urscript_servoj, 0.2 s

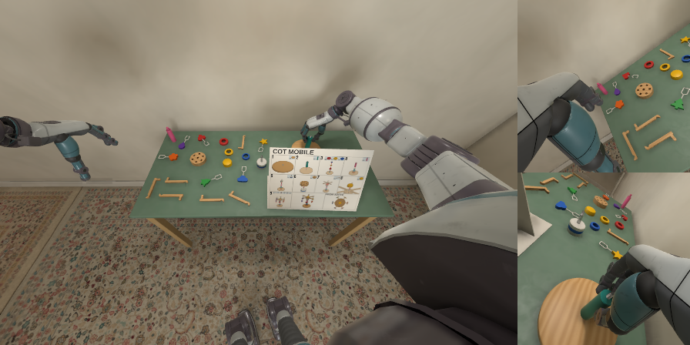R joints 58 53 -43 56 102 -69 -78, 725 -544 99, 0 1 -100, 48 88 1, 20, tips 21 40 153, 34 84 155, 8 77 154. L joints 59 66 -39 115 67 -68 17, 660 332 359, 1 0 -100, -92 39 0, 119, tips 22 14 152, 30 -130 154, 6 -130 154. Torso joints 529. Base. Head -20 54. Camera 146 -25 775, 55 -20 -81, -34 -94 0
servoj([1.0082, 0.9246, -0.7458, 0.9796, 1.7748, -1.2002, -1.3602]) # right
rq_move(213) # right
set_thumb([0.021, 0.040, 0.153]) # right
set_index([0.034, 0.084, 0.155]) # right
set_middle([0.008, 0.077, 0.154]) # right
servoj([1.0304, 1.1555, -0.6766, 2.0016, 1.1612, -1.1819, 0.2951]) # left
rq_move(0) # left
set_thumb([0.022, 0.014, 0.152]) # left
set_index([0.030, -0.130, 0.154]) # left
set_middle([0.006, -0.130, 0.154]) # left
set_torso([0.529])
set_base([0.000, 0.000, 0.0000])
set_head([-0.3470, 0.9444])

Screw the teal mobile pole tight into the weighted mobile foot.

servoj([1.0235, 0.9118, -0.7487, 0.9526, 1.7758, -1.2344, -1.4072]) # right
rq_move(211) # right
set_thumb([0.021, 0.039, 0.153]) # right
set_index([0.033, 0.085, 0.155]) # right
set_middle([0.008, 0.078, 0.154]) # right
servoj([1.0302, 1.1553, -0.6767, 2.0007, 1.1615, -1.1816, 0.2944]) # left
set_base([0.000, 0.000, -0.0001])
